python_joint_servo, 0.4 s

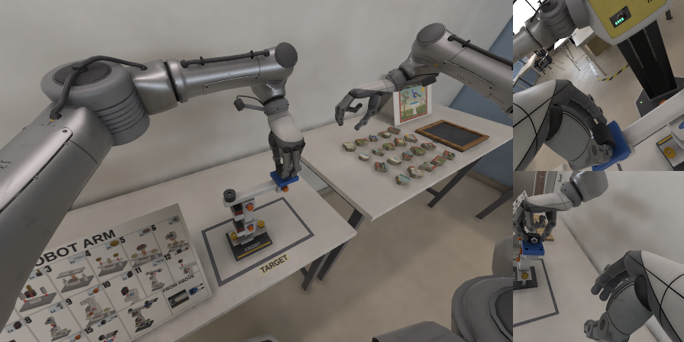R joints 67 84 -49 80 136 -79 -42, 621 -432 351, -9 26 -96, 50 85 18, 38, tips 14 23 134, 25 78 135, 7 77 136, -11 43 72. L joints 104 15 -74 70 142 -89 -89, 506 -169 300, -3 -4 -100, 97 25 -4, 29, tips 15 -29 134, 26 -74 135, 7 -74 135, -11 -46 60. Torso joints 667. Base. Camera 139 -21 633, 74 -15 -66, -20 -98 0
right.servo_j([1.170, 1.468, -0.847, 1.401, 2.375, -1.370, -0.740])
right.gripper.move(0.038)
right.move_thumb(0.014, 0.023, 0.134)
right.move_index(0.025, 0.078, 0.135)
right.move_middle(0.007, 0.077, 0.136)
right.move_ring(-0.011, 0.043, 0.072)
left.servo_j([1.818, 0.259, -1.294, 1.218, 2.477, -1.560, -1.553])
left.gripper.move(0.029)
left.move_thumb(0.015, -0.029, 0.134)
left.move_index(0.026, -0.074, 0.135)
left.move_middle(0.007, -0.074, 0.135)
left.move_ring(-0.011, -0.046, 0.060)
torso.move(0.667)
base.move(0.000, 0.000, 0.000)

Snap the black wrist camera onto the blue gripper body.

right.move_middle(0.007, 0.078, 0.136)
right.move_ring(-0.011, 0.043, 0.071)
left.servo_j([1.809, 0.255, -1.297, 1.222, 2.469, -1.552, -1.554])
left.gripper.move(0.014)
left.move_thumb(0.017, -0.047, 0.129)
left.move_index(0.025, -0.065, 0.133)
left.move_middle(0.007, -0.066, 0.133)
